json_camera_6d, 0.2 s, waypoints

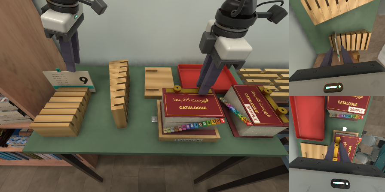R 174 -27 408, 1 64 77, -4 77 -64, 21. L -229 -105 441, -26 61 75, -1 77 -64, 34. Base. Head 0 50. Camera 421, 0 -64 -77
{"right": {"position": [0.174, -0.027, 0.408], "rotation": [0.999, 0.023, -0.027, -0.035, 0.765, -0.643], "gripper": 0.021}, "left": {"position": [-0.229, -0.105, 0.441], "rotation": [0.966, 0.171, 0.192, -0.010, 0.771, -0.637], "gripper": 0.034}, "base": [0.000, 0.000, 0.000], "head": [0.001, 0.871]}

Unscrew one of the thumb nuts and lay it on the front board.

{"right": {"position": [0.174, -0.027, 0.408], "rotation": [0.603, -0.612, 0.511, 0.797, 0.462, -0.388], "gripper": 0.000}, "left": {"position": [-0.230, -0.105, 0.442], "rotation": [0.966, 0.171, 0.192, -0.010, 0.771, -0.637], "gripper": 0.034}, "base": [-0.001, 0.000, 0.000], "head": [0.000, 0.871]}
